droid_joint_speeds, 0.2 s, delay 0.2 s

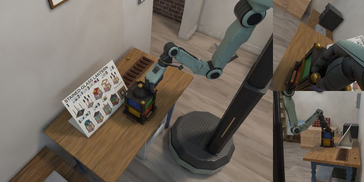R joints -40 5 125 20 -97 -26, 371 353 219, 0 1 -100, 28 96 1, 0, tips 5 44 148, 32 70 150, 9 54 84, -13 51 74. Torso joints 748. Base. Camera -15 1113 1285, 34 -51 -79, -82 -57 1

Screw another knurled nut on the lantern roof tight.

[-0.01, -0.01, 0.03, -0.01, 0.00, 0.01, 1.00, 0.010, 0.001, -0.006, -0.012, 0.001, 0.000, 0.000, 0.000, 0.000, 0.000, 0.000, 0.000, 0.000, 0.000, 0.000, 0.00]
